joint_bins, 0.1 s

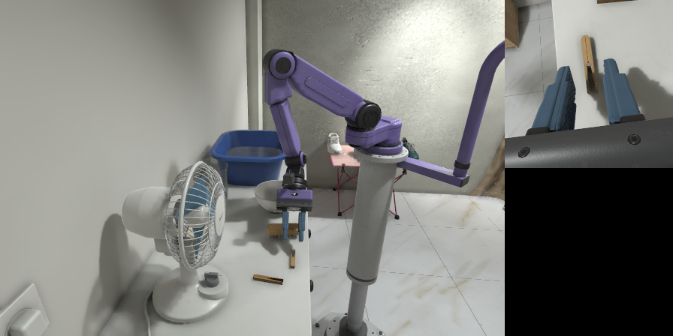R joints -3 25 54 143 125 53 -20, 423 38 49, 49 50 -71, 72 -70 0, 30. Camera 918 534 557, -54 -73 -41, -80 60 -2

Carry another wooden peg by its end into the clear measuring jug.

127 129 133 126 130 131 124 74
